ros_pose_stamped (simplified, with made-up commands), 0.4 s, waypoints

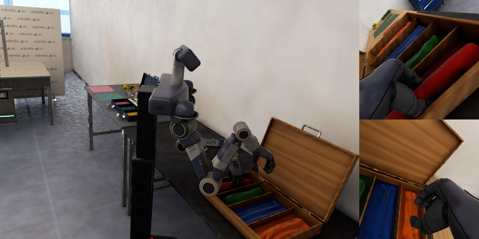R 461 -252 1142, 9 0 -100, 98 18 9, 24, tips 15 27 124, 21 66 125, 4 66 125, -13 67 122, -28 69 109. L 395 -16 890, 1 -9 -100, -32 94 -9, 24, tips 22 -19 126, 22 -60 128, 5 -57 128, -13 -56 122, -27 -49 108. Base. Camera 69 -1441 1799, 0 94 -35, 100 4 8
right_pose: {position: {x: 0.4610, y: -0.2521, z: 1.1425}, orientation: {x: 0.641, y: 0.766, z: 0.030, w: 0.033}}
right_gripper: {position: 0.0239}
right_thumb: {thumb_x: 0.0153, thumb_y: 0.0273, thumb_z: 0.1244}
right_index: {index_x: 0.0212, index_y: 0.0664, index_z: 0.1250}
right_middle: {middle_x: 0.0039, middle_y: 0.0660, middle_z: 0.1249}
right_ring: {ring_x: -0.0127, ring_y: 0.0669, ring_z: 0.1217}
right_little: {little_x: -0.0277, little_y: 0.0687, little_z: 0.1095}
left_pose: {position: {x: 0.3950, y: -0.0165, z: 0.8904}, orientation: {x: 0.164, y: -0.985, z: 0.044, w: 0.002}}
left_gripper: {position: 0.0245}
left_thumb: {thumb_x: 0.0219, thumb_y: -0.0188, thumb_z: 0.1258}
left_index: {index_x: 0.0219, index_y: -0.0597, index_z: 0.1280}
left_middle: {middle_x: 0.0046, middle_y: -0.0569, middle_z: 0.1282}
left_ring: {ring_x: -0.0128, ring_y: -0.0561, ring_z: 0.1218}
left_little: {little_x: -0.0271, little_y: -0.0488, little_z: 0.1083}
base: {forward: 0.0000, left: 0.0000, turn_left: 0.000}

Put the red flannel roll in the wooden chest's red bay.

right_pose: {position: {x: 0.4608, y: -0.2521, z: 1.1426}, orientation: {x: 0.641, y: 0.766, z: 0.030, w: 0.033}}
right_thumb: {thumb_x: 0.0154, thumb_y: 0.0275, thumb_z: 0.1241}
right_index: {index_x: 0.0212, index_y: 0.0665, index_z: 0.1250}
right_middle: {middle_x: 0.0039, middle_y: 0.0663, middle_z: 0.1249}
right_ring: {ring_x: -0.0127, ring_y: 0.0674, ring_z: 0.1217}
right_little: {little_x: -0.0278, little_y: 0.0685, little_z: 0.1094}
left_pose: {position: {x: 0.3944, y: -0.0168, z: 0.8863}, orientation: {x: 0.164, y: -0.986, z: 0.043, w: 0.002}}
left_gripper: {position: 0.0095}
left_thumb: {thumb_x: 0.0201, thumb_y: -0.0648, thumb_z: 0.1095}
left_index: {index_x: 0.0194, index_y: -0.0314, index_z: 0.1170}
left_middle: {middle_x: 0.0050, middle_y: -0.0414, middle_z: 0.1202}
left_ring: {ring_x: -0.0120, ring_y: -0.0509, ring_z: 0.1199}
left_little: {little_x: -0.0269, little_y: -0.0494, little_z: 0.1090}
